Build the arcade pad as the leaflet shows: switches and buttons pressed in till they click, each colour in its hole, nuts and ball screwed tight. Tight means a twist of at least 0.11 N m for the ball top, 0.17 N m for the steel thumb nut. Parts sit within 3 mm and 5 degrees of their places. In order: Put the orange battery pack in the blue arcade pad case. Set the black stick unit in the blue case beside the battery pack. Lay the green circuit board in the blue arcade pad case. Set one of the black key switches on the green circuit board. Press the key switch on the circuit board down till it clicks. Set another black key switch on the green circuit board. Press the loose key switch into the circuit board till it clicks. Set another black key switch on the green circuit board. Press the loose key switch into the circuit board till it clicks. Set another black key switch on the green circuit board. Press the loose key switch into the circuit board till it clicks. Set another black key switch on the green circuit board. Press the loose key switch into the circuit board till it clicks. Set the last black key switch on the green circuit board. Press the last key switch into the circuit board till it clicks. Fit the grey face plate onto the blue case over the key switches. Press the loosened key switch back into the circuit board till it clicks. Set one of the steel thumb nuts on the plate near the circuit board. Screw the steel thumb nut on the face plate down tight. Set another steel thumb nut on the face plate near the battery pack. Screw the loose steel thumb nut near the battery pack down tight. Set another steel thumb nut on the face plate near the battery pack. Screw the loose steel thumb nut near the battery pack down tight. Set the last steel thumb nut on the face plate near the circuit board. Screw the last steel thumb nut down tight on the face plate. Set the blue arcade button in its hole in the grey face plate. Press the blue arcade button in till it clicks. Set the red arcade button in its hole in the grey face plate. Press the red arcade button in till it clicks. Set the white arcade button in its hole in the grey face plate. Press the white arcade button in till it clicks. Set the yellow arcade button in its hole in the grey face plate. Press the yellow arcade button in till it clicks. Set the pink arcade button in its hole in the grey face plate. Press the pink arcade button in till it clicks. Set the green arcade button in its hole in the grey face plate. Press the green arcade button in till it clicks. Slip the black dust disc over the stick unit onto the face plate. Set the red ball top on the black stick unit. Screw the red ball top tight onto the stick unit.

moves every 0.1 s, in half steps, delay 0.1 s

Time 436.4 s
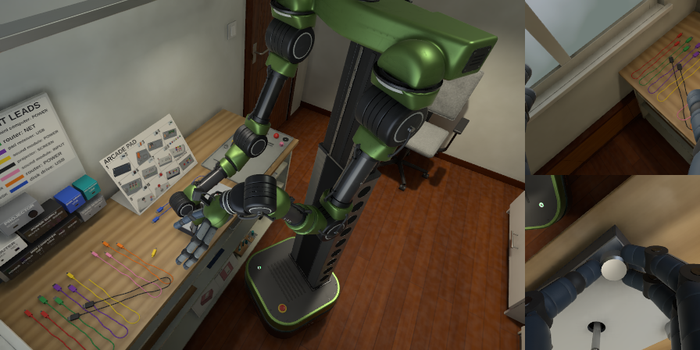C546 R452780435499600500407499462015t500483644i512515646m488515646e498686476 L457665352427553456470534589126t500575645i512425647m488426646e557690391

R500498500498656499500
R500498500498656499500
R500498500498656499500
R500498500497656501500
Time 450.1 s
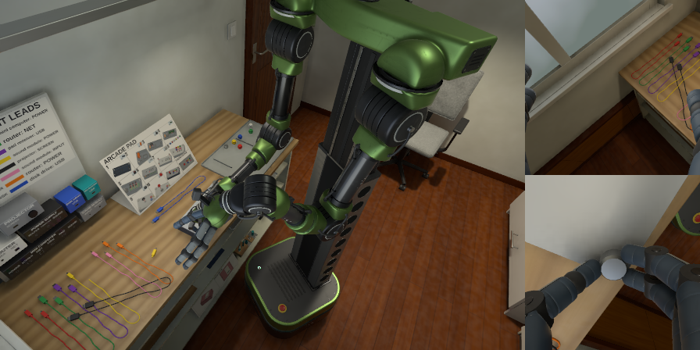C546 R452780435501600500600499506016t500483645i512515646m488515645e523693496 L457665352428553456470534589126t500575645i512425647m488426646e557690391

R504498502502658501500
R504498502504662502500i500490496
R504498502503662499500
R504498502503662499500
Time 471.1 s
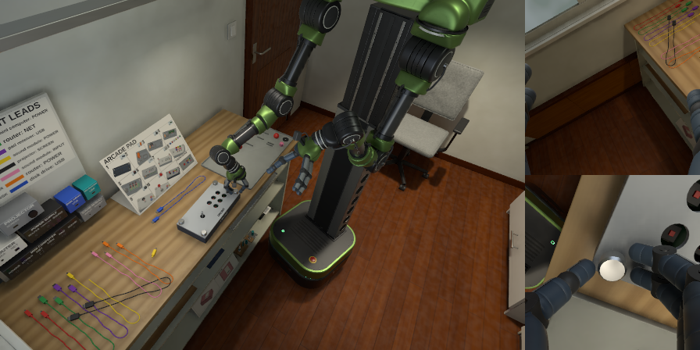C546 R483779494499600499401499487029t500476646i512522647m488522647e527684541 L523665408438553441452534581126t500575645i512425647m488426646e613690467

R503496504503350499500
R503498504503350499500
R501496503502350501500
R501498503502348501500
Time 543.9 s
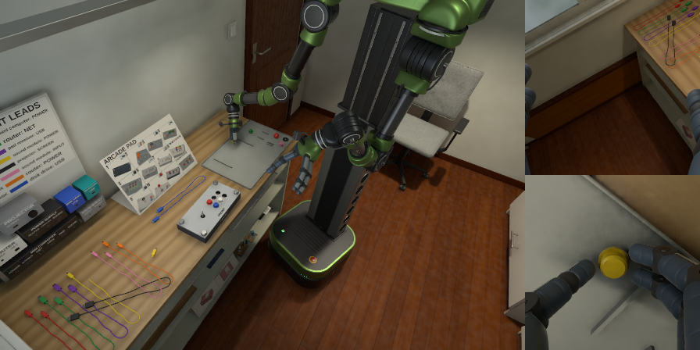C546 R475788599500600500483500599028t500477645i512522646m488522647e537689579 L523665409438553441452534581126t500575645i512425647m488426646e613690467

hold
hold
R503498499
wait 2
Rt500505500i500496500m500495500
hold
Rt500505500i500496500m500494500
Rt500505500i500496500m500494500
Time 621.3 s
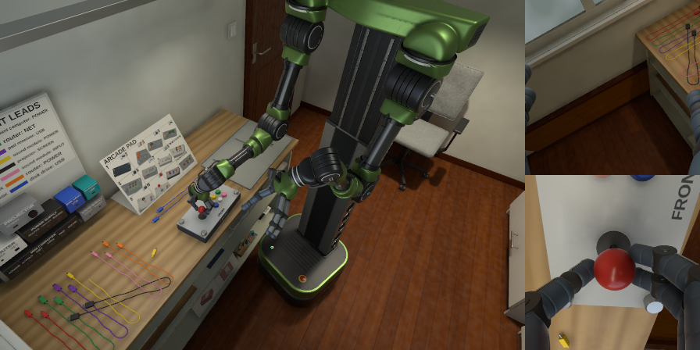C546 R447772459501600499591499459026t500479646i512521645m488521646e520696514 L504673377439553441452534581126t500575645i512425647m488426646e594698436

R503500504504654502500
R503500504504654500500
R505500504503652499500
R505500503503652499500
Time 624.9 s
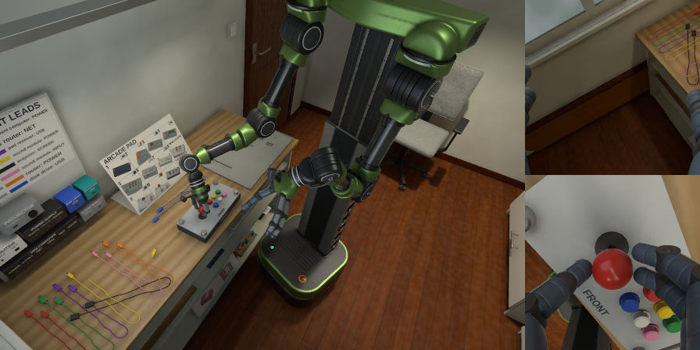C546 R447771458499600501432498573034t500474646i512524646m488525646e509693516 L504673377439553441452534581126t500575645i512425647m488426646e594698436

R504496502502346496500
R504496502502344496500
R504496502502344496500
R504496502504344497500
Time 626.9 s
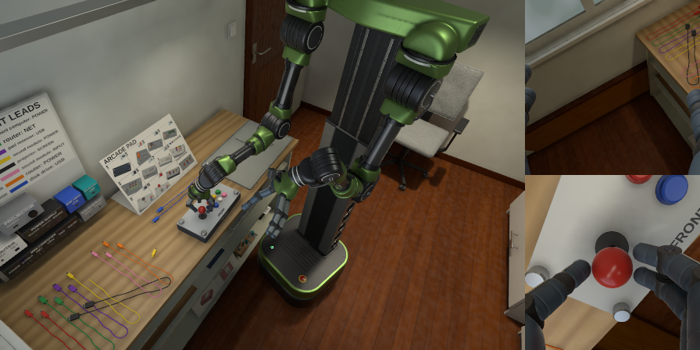C546 R448771458501600502597498522036t500472645i512526646m488526646e525698520 L504673377439553441452534581126t500575645i512425647m488426646e594698436

R498498499496446503500
hold
hold
hold
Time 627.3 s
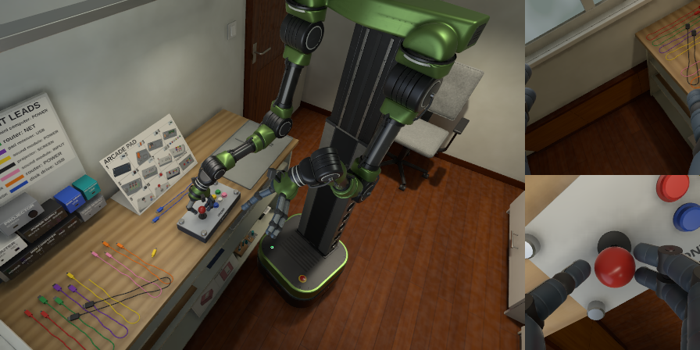C546 R447771458500600501586500552037t500472645i512526646m488526646e527699523 L504673377439553441452534581126t500575645i512425647m488426646e594698436

hold
R501498503498504499500t500503500i500498500m500497500
R501498503498508499500t500505500i500496500m500496500
R501498503498512499500m500496500
R502498501500518500500t500504500i500496500m500496500
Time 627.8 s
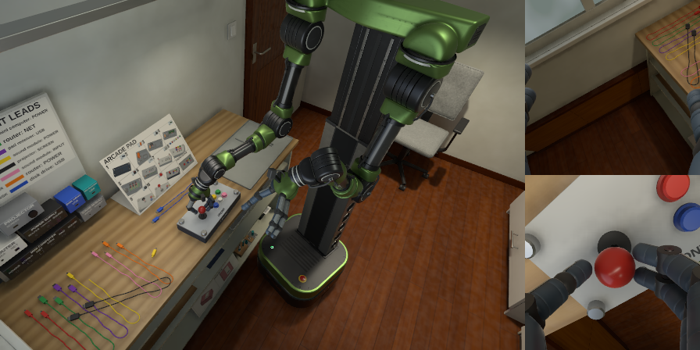C546 R447771458500600500586500551033t500475645i512524646m488525646e527699523 L504673377439553441452534581126t500575645i512425647m488426646e594698436

R502498501500530500500t500499500i500496500m500501500
R502500501500550500500t500501500i500501500m500499500
R504500502500580500500t500505499i500499500m500497500
R504500502500610500500t500509498i500497499m500494499
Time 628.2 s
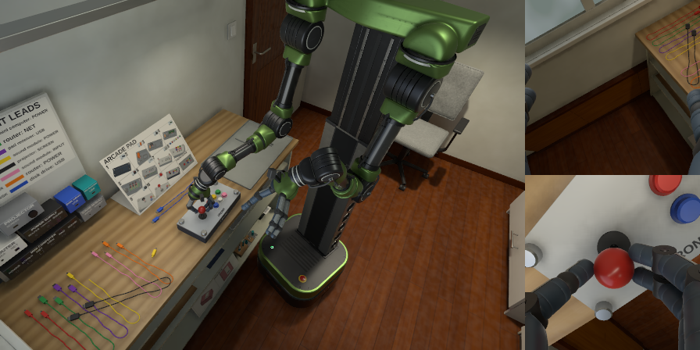C546 R447771459500600500593499538030t500476646i512522646m488524647e526699522 L504673377439553441452534581126t500575645i512425647m488426646e594698436

R501498503501632503500t500505498i500497499m500497499
R499498502501644503500i500496499m500497499
R499498502503650504500t500504499
R499498502501652503500t500506499i500495499m500496499
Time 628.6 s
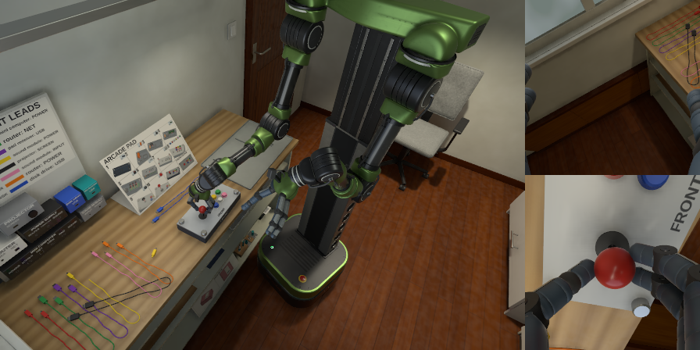C546 R448772459501600499597499475027t500478645i512522646m488522646e522697516 L504673377439553441452534581126t500575645i512425647m488426646e594698436

R499496502504652502500m500495499
R501496503502650501500t500507498i500494499
R501496503503650499500t500508498m500494499
R504498502503650499500i500493498
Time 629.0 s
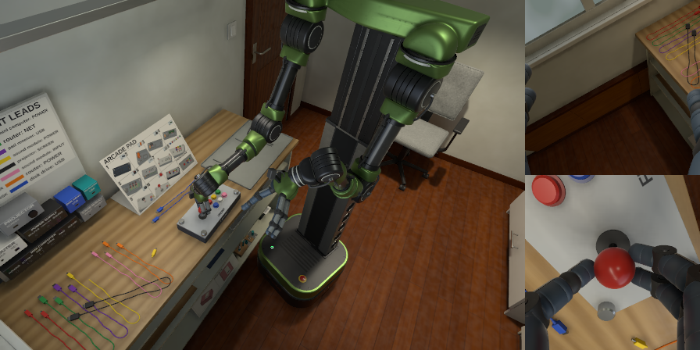C546 R448772459500600499548499412026t500478645i512522646m488522646e513692505 L504673377439553441452534581126t500575645i512425647m488426646e594698436

R504496502501652498500
R504498502501652498500
R504496502501652498500
R504496502499650497500
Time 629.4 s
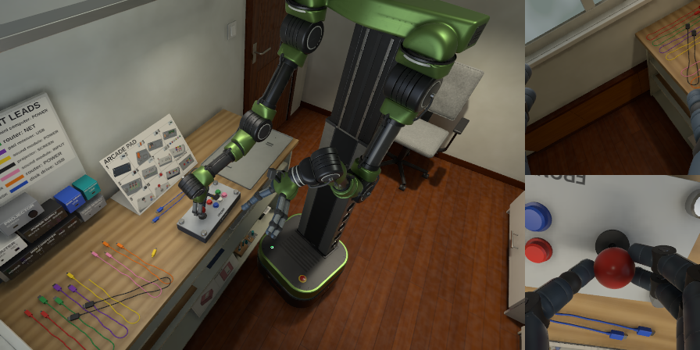C546 R448772459499600499468499405026t500478645i512521646m488521647e501684498 L504673377439553441452534581126t500575645i512425647m488426646e594698436

R504498502499650497500
R504498502499652497500
R504498502497652496500
R502498501496652498500
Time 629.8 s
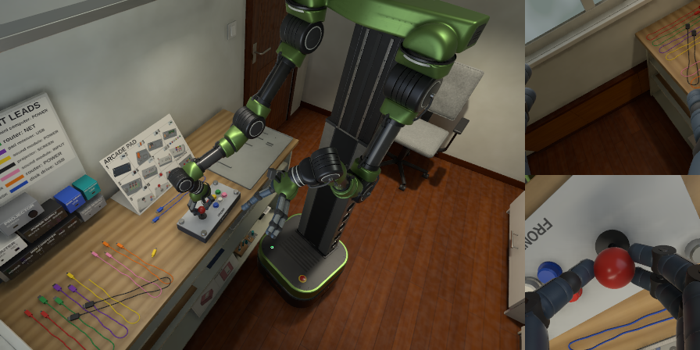C546 R448772459498600501409499458026t500478645i512521646m488521647e496682500 L504673377439553441452534581126t500575645i512425647m488426646e594698436

R503498499496652498500
R503498499496652500500
R503498499496652500500
R503498499497652501500
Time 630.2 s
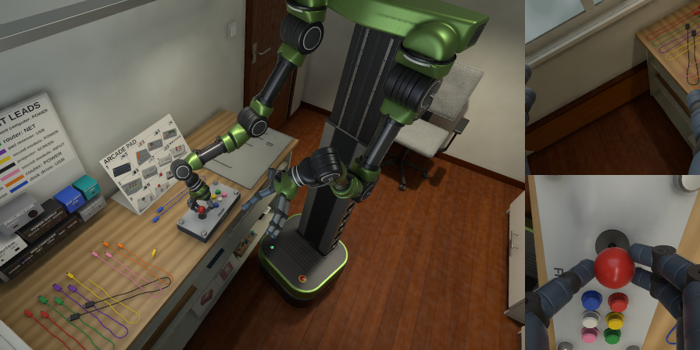C546 R448772459499600502407499538026t500478645i512521646m488521647e501688509 L504673377439553441452534581126t500575645i512425647m488426646e594698436

R501498498497652501500
R500498500497654501500
R500498500496654503500
R500498500496646505500
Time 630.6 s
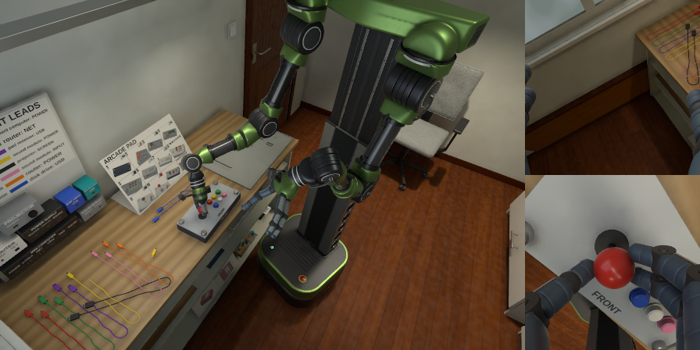C546 R448772458501600503464498593026t500478645i512521646m488521647e513695518 L504673377439553441452534581126t500575645i512425647m488426646e594698436

R501498498496606505500
hold
R498498499496526505500
R500498500
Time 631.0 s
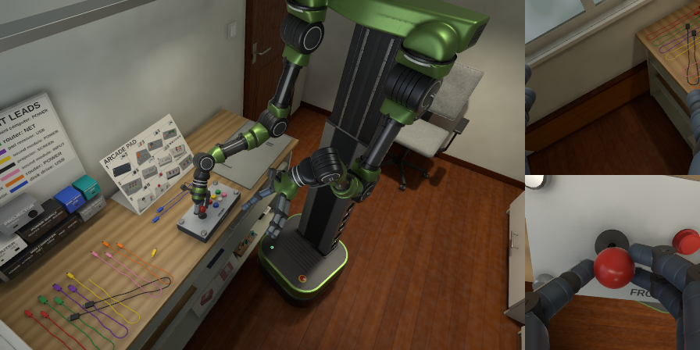C546 R448772458501600501527499596026t500478645i512521646m488521647e522698522 L504673377439553441452534581126t500575645i512425647m488426646e594698436

hold
hold
R502496501500496500500t500506498i500496499m500496498
R502496501500490500500t500502500i500498500m500498500
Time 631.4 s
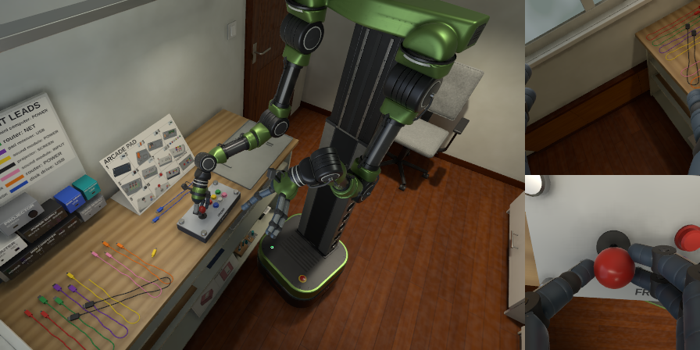C546 R448772458500600500531500595026t500478645i512521646m488521647e523698523 L504673377439553441452534581126t500575645i512425647m488426646e594698436

R500496500500478500500t500499500i500501500m500501500
R502496501500460500500t500498500i500502500m500502500
R501496503500424500500t500497500i500503500m500503500
R501498503500388500500t500497500i500503500m500503500
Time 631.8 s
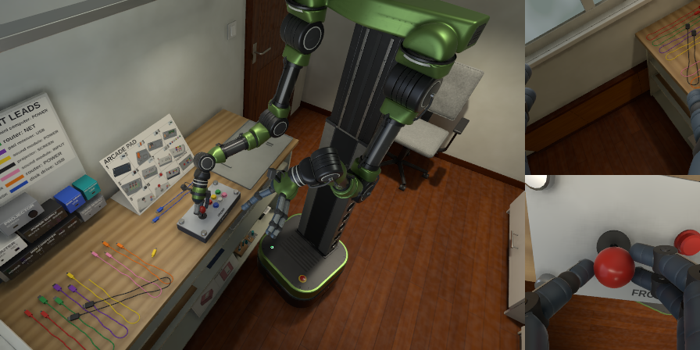C546 R448772458500600500521500598029t500476646i512523646m488523647e522698523 L504673377439553441452534581126t500575645i512425647m488426646e594698436

R502498501500364500500i500501500
R503498499499352497500
R503496499499348497500m500501500
R503496499499344497500t500499500i500501500m500501500
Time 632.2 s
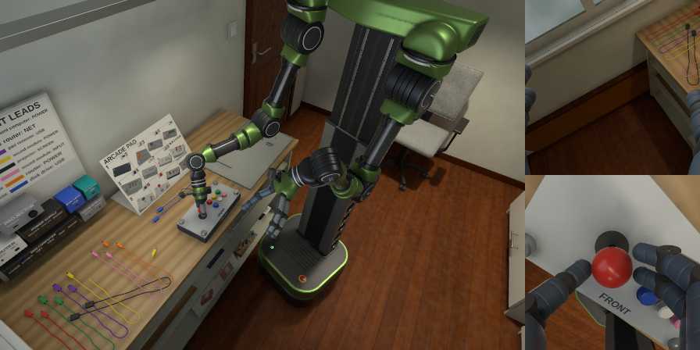C546 R448772459499600501458498591035t500474646i512525646m488525647e513695518 L504673377439553441452534581126t500575645i512425647m488426646e594698436

R504496502499344497500
R504496502502344496500
R504496502502346496500
R504496502504346497500
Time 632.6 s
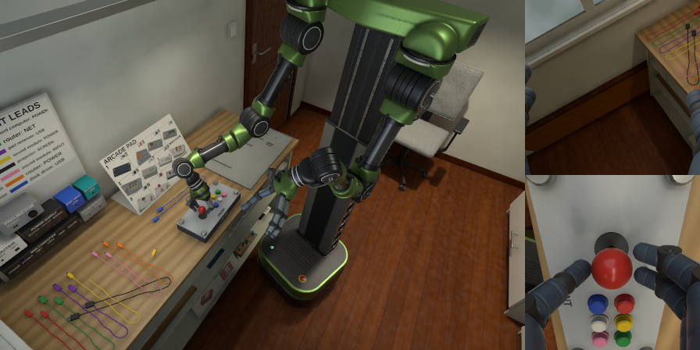C546 R447772459498600500404498529036t500473646i512526646m488526647e501688509 L504673377439553441452534581126t500575645i512425647m488426646e594698436

R505496503504346497500
R505496503503344499500
R503496504503344499500
R503496504503344499500
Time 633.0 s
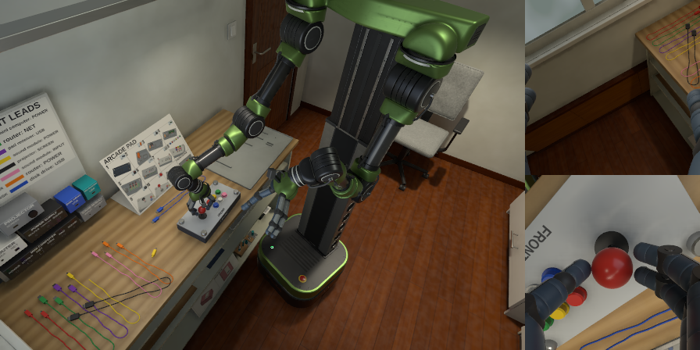C546 R448772458499600499415499448036t500473646i512526646m488526647e496682500 L504673377439553441452534581126t500575645i512425647m488426646e594698436

R503496504504344500500
R501498503504344502500
R501498503504344502500
R501498503502344501500
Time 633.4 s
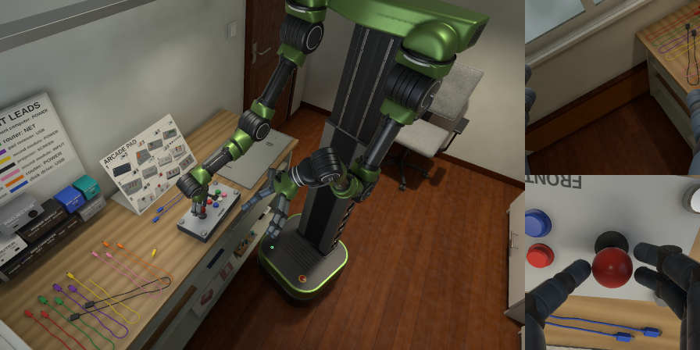C546 R448771458501600499482499402036t500473646i512526646m488526647e503685498 L504673377439553441452534581126t500575645i512425647m488426646e594698436

R501498503501344503500
R501498503501344503500
R501498503500344504500
R499496502500344504500
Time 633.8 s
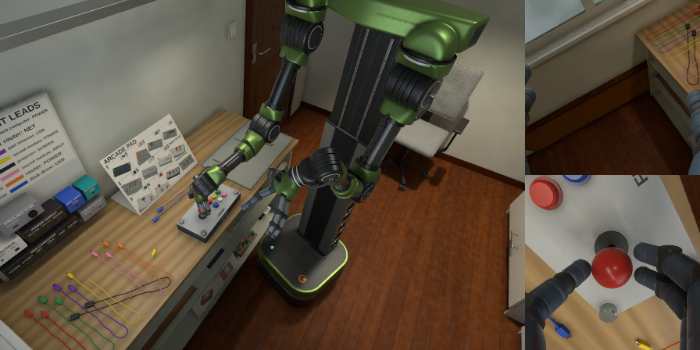C546 R448772458502600500562499421036t500473646i512526646m488526647e514693507 L504673377439553441452534581126t500575645i512425647m488426646e594698436

R499496502498346504500
R500496500498348504500
R498498499496356503500
R498498499496370503500
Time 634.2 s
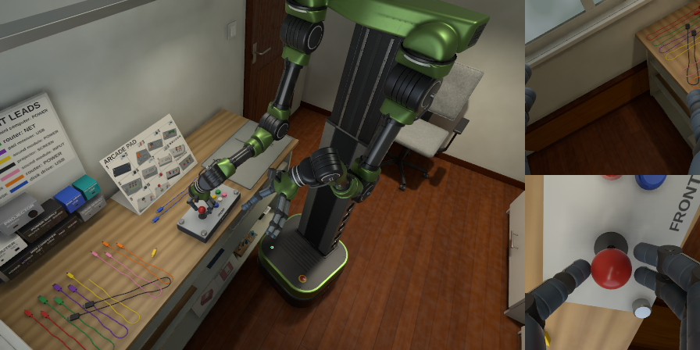C546 R448772459502600501600498493036t500473646i512526646m488526647e523698518 L504673377439553441452534581126t500575645i512425647m488426646e594698436

R496498498496408505500
R496498498496446505500
hold
hold
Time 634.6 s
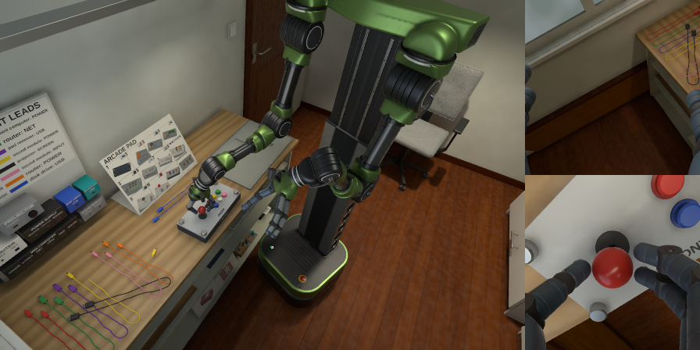C546 R448772458500600501587499549037t500472646i512526646m488526647e526699523 L504673377439553441452534581126t500575645i512425647m488426646e594698436

hold
hold
R501498503498504499500t500504500i500497500m500496500
R501498503500508500500t500506500i500495500m500495500
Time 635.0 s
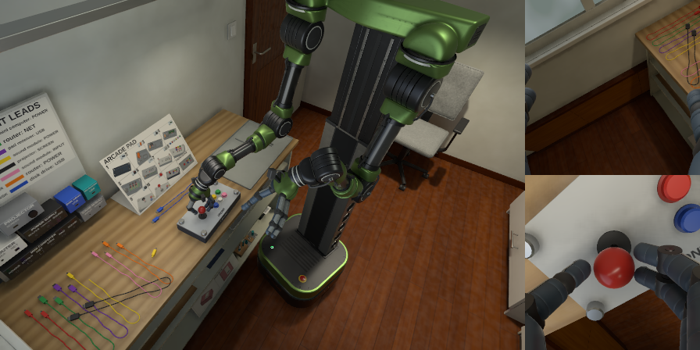C546 R447772458500600500585500552036t500473646i512526646m488526647e527699523 L504673377439553441452534581126t500575645i512425647m488426646e594698436

R501498503500512500500m500495500
R502498501500518500500t500506500i500495500m500495500
R502498501500530500500t500500499i500499500m500499500
R502498501500550500500t500504498i500498499m500497498
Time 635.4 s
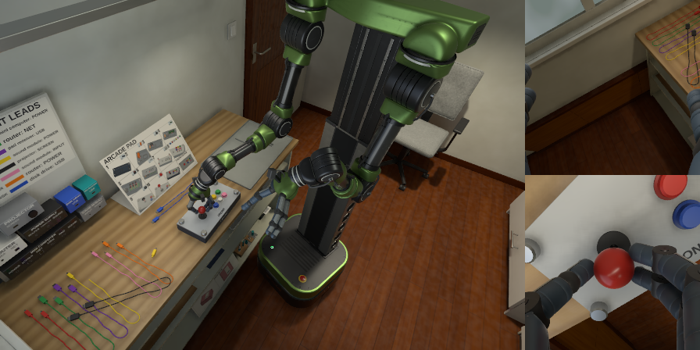C546 R447772459500600500589500546028t500477646i512522647m488522647e527699523 L504673377439553441452534581126t500575645i512425647m488426646e594698436

R502498501500580500500t500508497i500496498m500494498
R502498501500610500500t500510497i500494498m500493498
R499498502501632503500
R499498502501644503500m500493498
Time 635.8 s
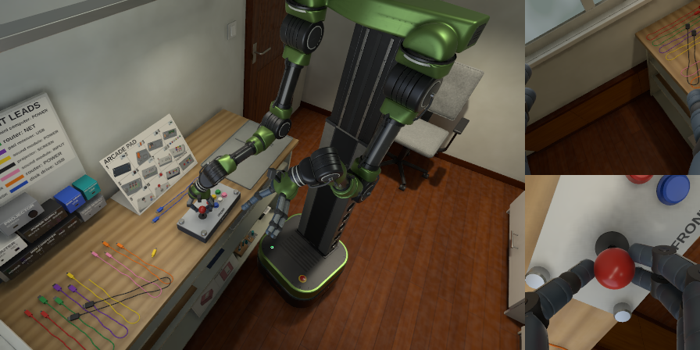C546 R448772459502600500600498504026t500478645i512521646m488522647e525698520 L504673377439553441452534581126t500575645i512425647m488426646e594698436

R499498502501648503500
R499496502501650503500
R501496503502652501500
R502496501502652501500
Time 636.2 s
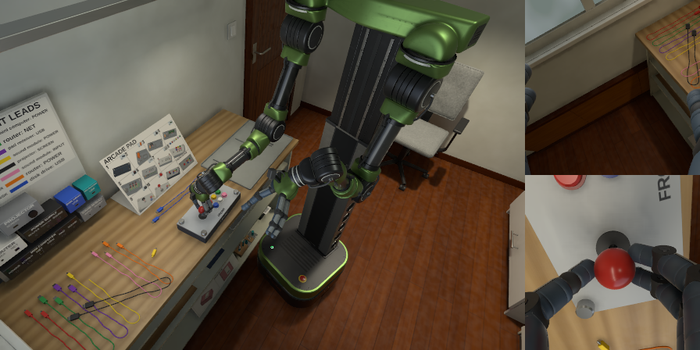C546 R448772459500600499572499431026t500478645i512521646m488522646e518695511 L504673377439553441452534581126t500575645i512425647m488426646e594698436

R502496501503652499500
R502496501503650499500
R501496503503650499500
R503498504501650498500
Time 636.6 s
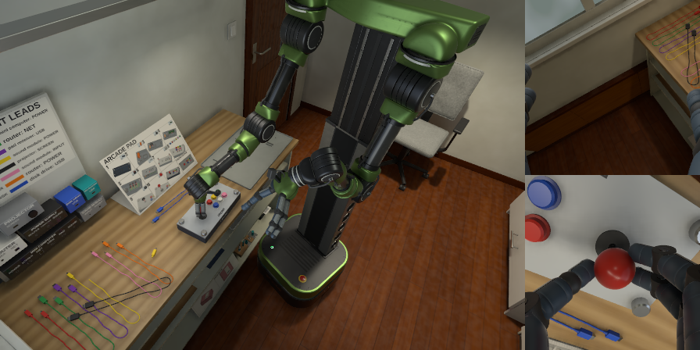C546 R448772459499600499499499400026t500478645i512521646m488522646e507688500 L504673377439553441452534581126t500575645i512425647m488426646e594698436

R503496504501652498500
R504496502499652497500
R504496502499652497500
R504498502497652496500
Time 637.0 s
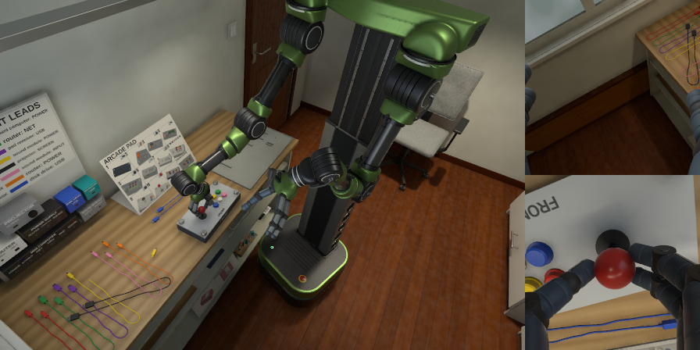C546 R448772459498600501426499433026t500478645i512521646m488522646e497682498 L504673377439553441452534581126t500575645i512425647m488426646e594698436

R503498499496652498500
R503498499496652498500
R503498499496652498500
R503498499496652498500
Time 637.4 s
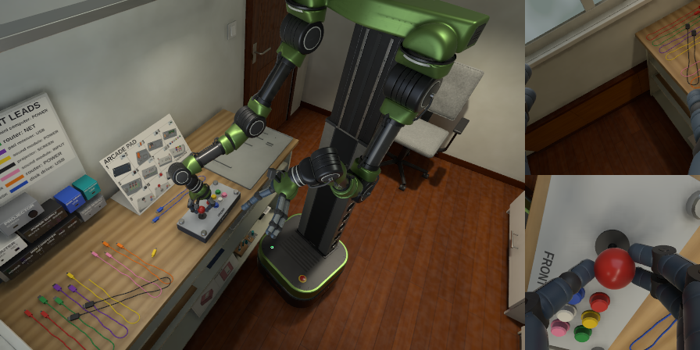C546 R448772459499600501400499508026t500478645i512521646m488522646e497685504 L504673377439553441452534581126t500575645i512425647m488426646e594698436

R503498499496652500500
R503498499497654501500
R501498498496654503500
R501498498496654503500
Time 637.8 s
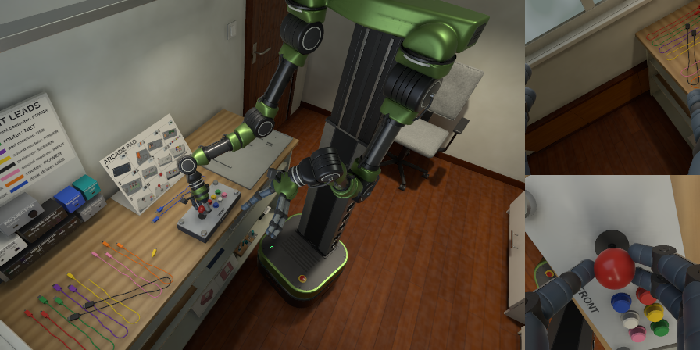C546 R448772459500600502437498578026t500478645i512521646m488522646e506692514 L504673377439553441452534581126t500575645i512425647m488426646e594698436

R501498498496652503500
R500498500494644504500
R499498497494606504500
R499496497494562504500
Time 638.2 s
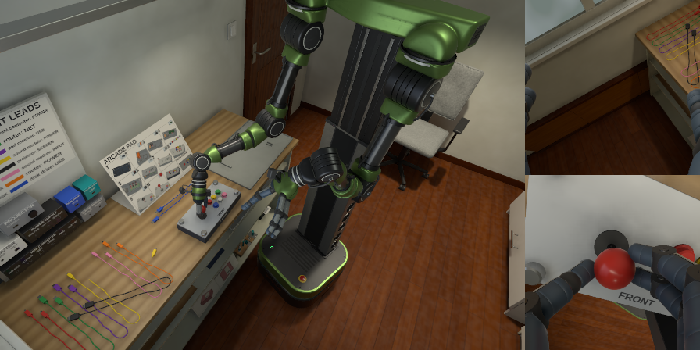C546 R448772459501600502513498599026t500478645i512521646m488522646e519697521 L504673377439553441452534581126t500575645i512425647m488426646e594698436

hold
hold
hold
hold
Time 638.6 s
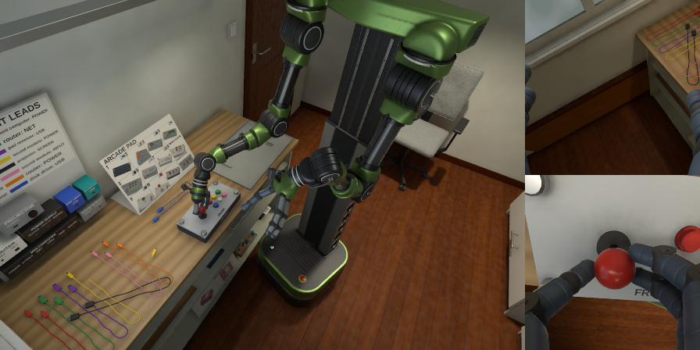C546 R448772458501600500530500595026t500478645i512521646m488522646e523698523 L504673377439553441452534581126t500575645i512425647m488426646e594698436

R502496501499496502500t500506499i500495499m500495499
R502496501500492500500t500502500i500498500m500498500
R502496501500478500500t500499500i500501500m500501500
R502496501500460500500t500498500i500502500m500502500
R501498503500424500500t500497500i500503500m500503500
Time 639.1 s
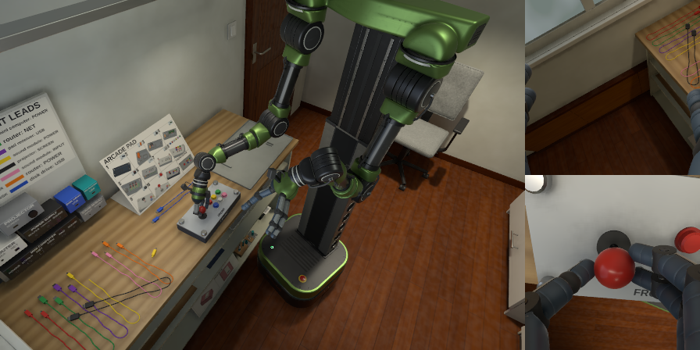C546 R448772458500600500526500596028t500477645i512522647m488522647e522698523 L504673377439553441452534581126t500575645i512425647m488426646e594698436

R501498503500390500500
R502498501500364500500
R503498499498352499500t500499499
R503498499499346497500t500500499
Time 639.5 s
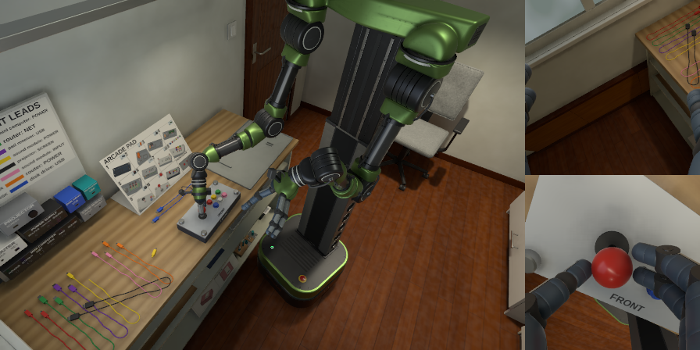C546 R448772459500600501477499597034t500474646i512525647m488525647e516696520 L504673377439553441452534581126t500575645i512425647m488426646e594698436

R504496500499344497500
R504496502499344497500
R504496502502346496500
R504496502502346496500
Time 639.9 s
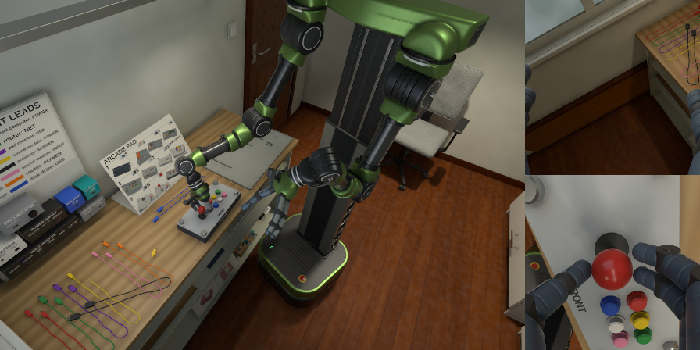C546 R448772458498600500412499548034t500474645i512525647m488525647e503690511 L504673377439553441452534581126t500575645i512425647m488426646e594698436

R504494502504346497500
R504494502504346497500
R504496502503344499500
R503496504503344499500
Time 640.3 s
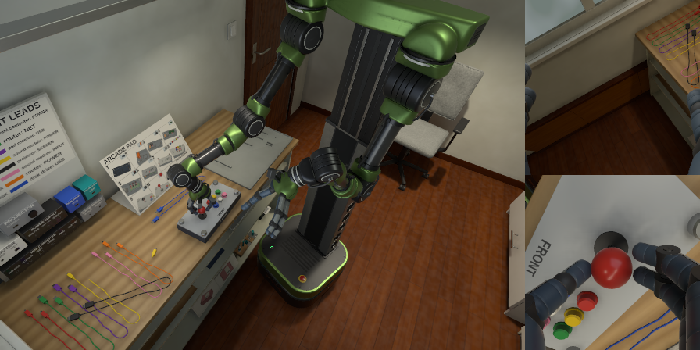C546 R447772459499600499406499467034t500474645i512525647m488525647e496683501 L504673377439553441452534581126t500575645i512425647m488426646e594698436

R503498504503344499500
R503496504503346499500
R503498504502346501500
R503498504502344501500m500501500
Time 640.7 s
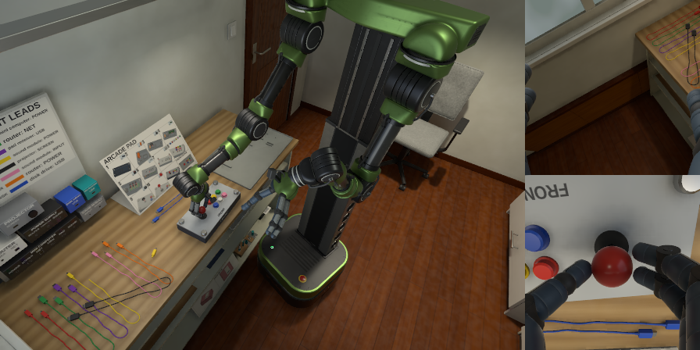C546 R447772459500600499462499408034t500474645i512525647m488525647e500683498 L504673377439553441452534581126t500575645i512425647m488426646e594698436

R501498503502344501500i500501500
R501498503501344503500t500499501
R501498503501344503500
R501498503501344503500
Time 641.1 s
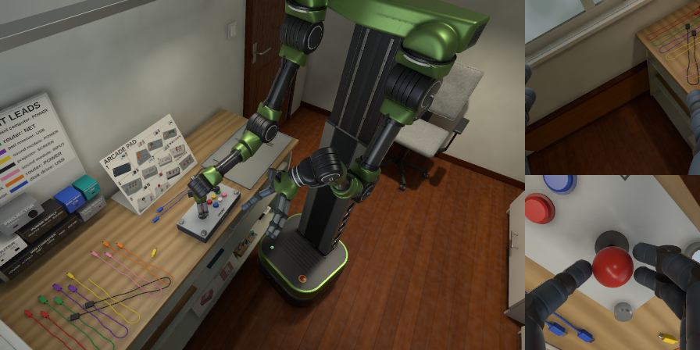C546 R447772458502600499544499410035t500474645i512526647m488526647e511691504 L504673377439553441452534581126t500575645i512425647m488426646e594698436

R502496501500344504500
R500498500498346504500
R500498500496348503500
R500498500496356503500
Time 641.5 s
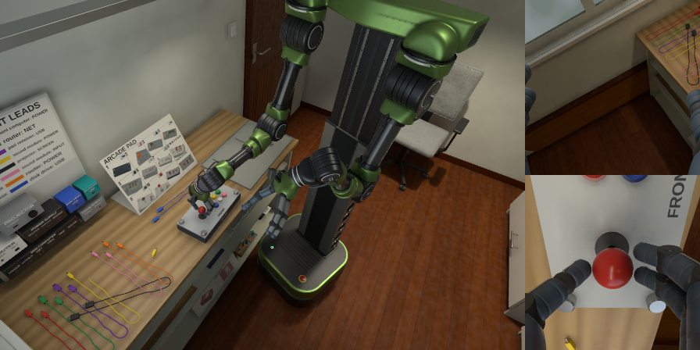C546 R448772459502600501596498473036t500473646i512526647m488526647e522697515 L504673377439553441452534581126t500575645i512425647m488426646e594698436

R498498499496370503500
R498498499496408505500
hold
R498498499496478503500
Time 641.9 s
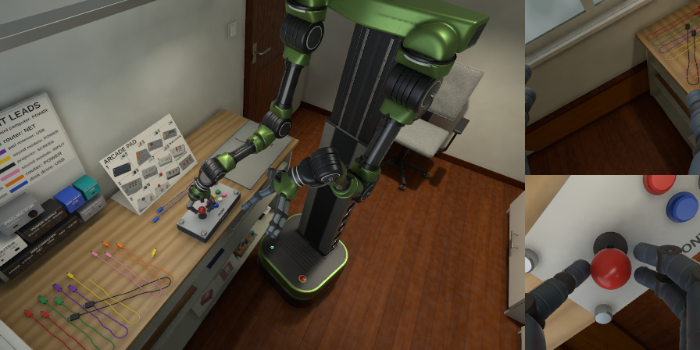C546 R448772459501600502590498543036t500473646i512526647m488526647e526699522 L504673377439553441452534581126t500575645i512425647m488426646e594698436

R500498500
hold
hold
hold
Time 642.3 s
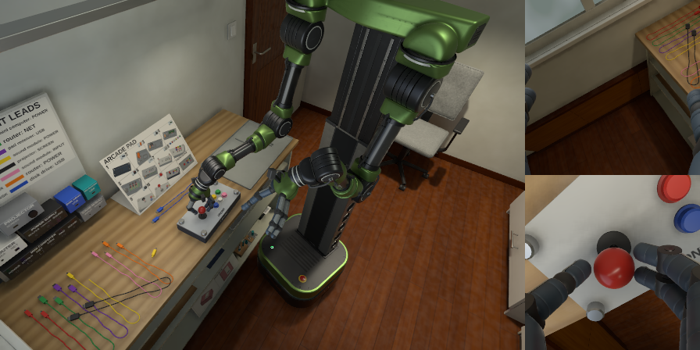C546 R447772458500600501586500552036t500473646i512526647m488526647e527699523 L504673377439553441452534581126t500575645i512425647m488426646e594698436

R502498501500504500500t500504500i500497500m500496500
R502498501500506500500t500505500i500495500m500494500
R502498501500512500500t500505500i500495500
R501498503500516500500t500505500i500495500m500494500
R502498501500532500500t500502499i500499499m500498499
